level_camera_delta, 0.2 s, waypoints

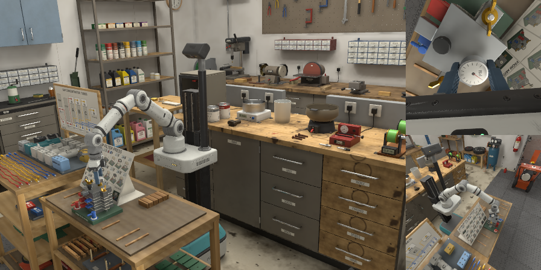R -582 768 1792, 1 100 0, 6 0 100, 42. Base. Camera 954, -1 29 96, 100 5 0

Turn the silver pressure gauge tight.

R501500500500557500490 B500500500
